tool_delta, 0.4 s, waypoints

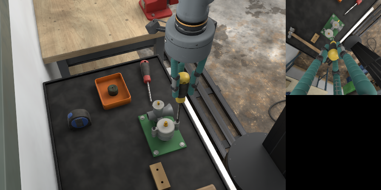R 88 570 476, 0 100 1, -19 -1 98, 31. Base. Camera 1775, -2 78 62, 100 2 0

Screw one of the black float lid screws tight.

R501500496500500499469
